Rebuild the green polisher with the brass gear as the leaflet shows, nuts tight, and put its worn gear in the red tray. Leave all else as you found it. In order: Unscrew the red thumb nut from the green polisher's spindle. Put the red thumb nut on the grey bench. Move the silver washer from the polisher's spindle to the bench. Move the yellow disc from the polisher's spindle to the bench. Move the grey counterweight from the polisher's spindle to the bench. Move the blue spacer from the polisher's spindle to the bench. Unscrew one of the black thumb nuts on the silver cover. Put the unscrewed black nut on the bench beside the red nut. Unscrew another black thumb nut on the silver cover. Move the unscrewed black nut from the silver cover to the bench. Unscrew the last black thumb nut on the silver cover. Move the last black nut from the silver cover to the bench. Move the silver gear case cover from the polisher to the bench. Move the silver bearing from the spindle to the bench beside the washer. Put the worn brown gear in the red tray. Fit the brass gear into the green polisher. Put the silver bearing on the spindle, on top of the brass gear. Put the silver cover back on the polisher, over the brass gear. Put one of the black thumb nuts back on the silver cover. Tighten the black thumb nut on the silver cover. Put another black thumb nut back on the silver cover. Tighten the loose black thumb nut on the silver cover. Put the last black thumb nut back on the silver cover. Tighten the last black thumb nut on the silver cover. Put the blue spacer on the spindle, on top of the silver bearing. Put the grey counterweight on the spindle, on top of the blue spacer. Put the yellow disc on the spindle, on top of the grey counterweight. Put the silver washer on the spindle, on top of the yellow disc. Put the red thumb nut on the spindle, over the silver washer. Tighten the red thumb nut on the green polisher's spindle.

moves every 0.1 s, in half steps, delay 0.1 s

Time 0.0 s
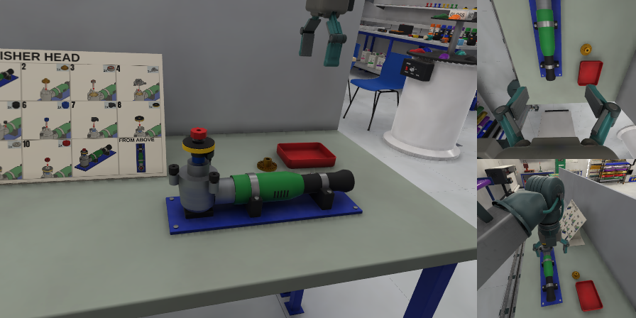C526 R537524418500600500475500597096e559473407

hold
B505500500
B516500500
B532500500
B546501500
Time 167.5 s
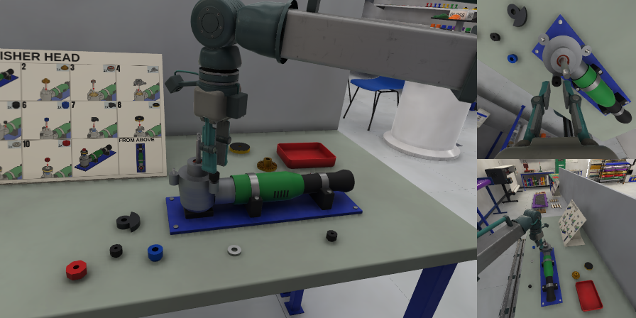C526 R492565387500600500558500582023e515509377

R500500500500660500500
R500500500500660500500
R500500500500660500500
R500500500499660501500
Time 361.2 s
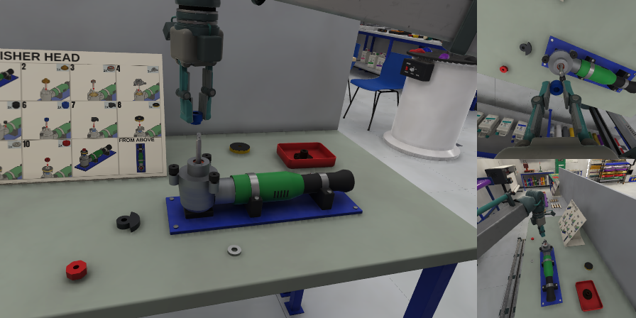C526 R483545393500600500579501561022e506491383

R503524506500500500497
R501514501500500500497
R500506500500500500497
R499502499500500500497
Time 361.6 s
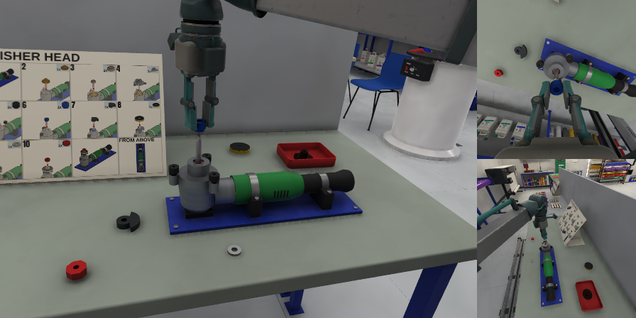C526 R484549395500600500579500561022e507495385

hold
R500500500
hold
R500510500
R500520500
R500532500
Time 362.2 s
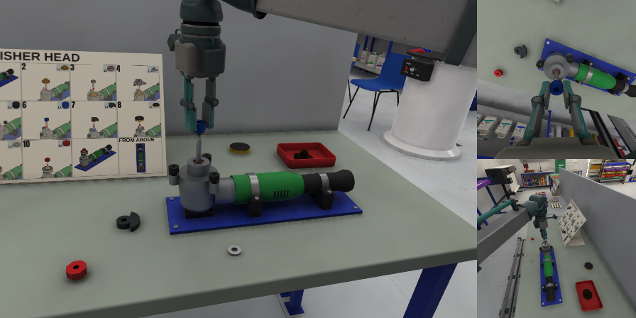C526 R484550395500600500579500561022e507496385

R500536500
R500546500
R500554500
R500556500
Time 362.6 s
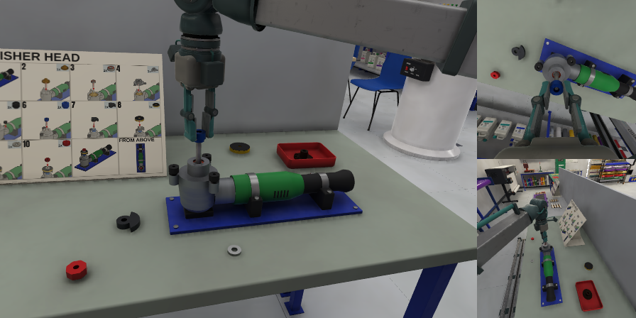C526 R484555395500600500579500561022e507500385

R500550500
R500540500
R500532500
R500520500
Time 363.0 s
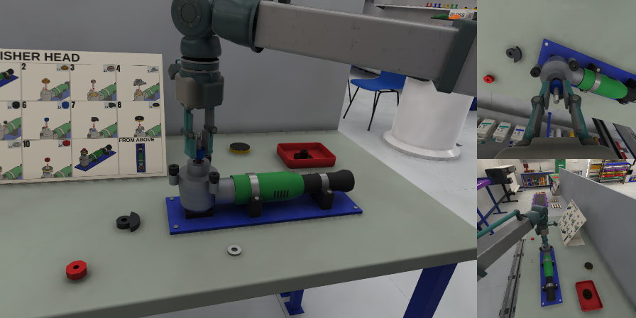C526 R484563395500600500579500561022e507508385

hold
hold
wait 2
R500502500500500500511
hold
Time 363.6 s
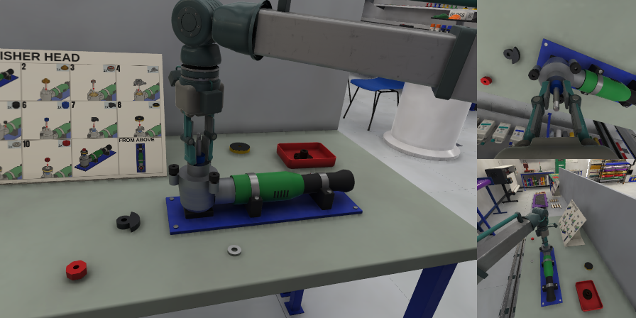C526 R484566395500600500579500561022e507510385

hold
hold
hold
hold
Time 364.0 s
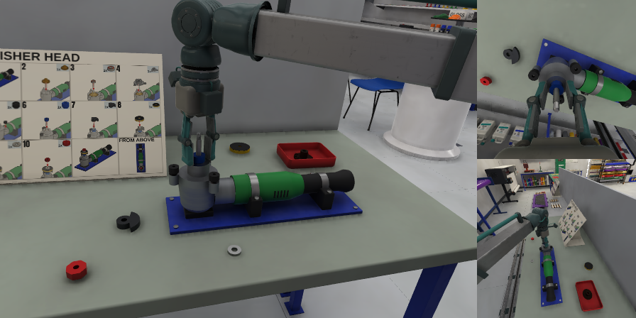C526 R484566395500600500579500561034e507510385

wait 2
R500478500
R500452500
R500420500
R496402499500500500521
R472406491
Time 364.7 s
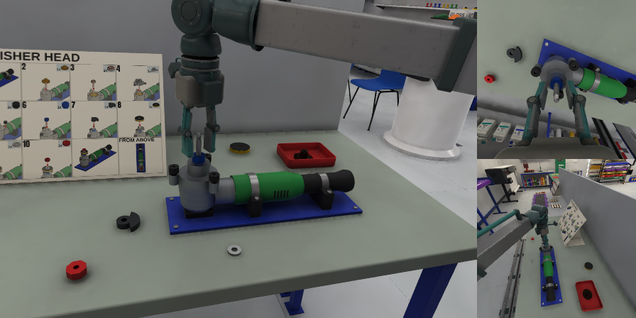C526 R484558395500600500579500561034e507501385

R442424481
R410462467
R389496460
R382534458
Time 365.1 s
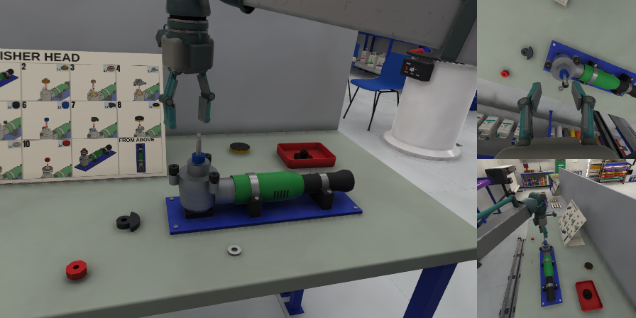C526 R477547392500600500579500561055e500493383

R386562460
R403588466
R424610473
R449626482
